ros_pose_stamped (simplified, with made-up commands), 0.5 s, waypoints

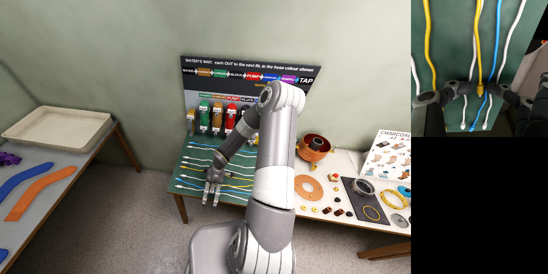R 453 53 791, -4 19 -98, -97 24 9, 26, tips 0 -27 159, 30 124 157, 0 22 160, -30 125 157. Base. Head -8 48. Camera 17 145 1712, 66 -9 -74, -14 -99 0
pose: {position: {x: 0.4525, y: 0.0525, z: 0.7909}, orientation: {x: -0.609, y: 0.787, z: 0.089, w: 0.042}}
gripper: {position: 0.0259}
thumb: {thumb_x: 0.0000, thumb_y: -0.0269, thumb_z: 0.1592}
index: {index_x: 0.0303, index_y: 0.1244, index_z: 0.1572}
middle: {middle_x: 0.0000, middle_y: 0.0223, middle_z: 0.1605}
ring: {ring_x: -0.0303, ring_y: 0.1246, ring_z: 0.1570}
base: {forward: 0.0000, left: 0.0000, turn_left: 0.000}
head: {pan: -0.141, tilt: 0.838}

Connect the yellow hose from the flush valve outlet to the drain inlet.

pose: {position: {x: 0.4472, y: 0.0544, z: 0.7783}, orientation: {x: -0.608, y: 0.787, z: 0.097, w: 0.036}}
gripper: {position: 0.0233}
thumb: {thumb_x: 0.0000, thumb_y: -0.0253, thumb_z: 0.1601}
index: {index_x: 0.0303, index_y: 0.1247, index_z: 0.1569}
middle: {middle_x: 0.0000, middle_y: 0.0198, middle_z: 0.1605}
ring: {ring_x: -0.0303, ring_y: 0.1255, ring_z: 0.1567}
base: {forward: -0.0001, left: 0.0000, turn_left: 0.000}
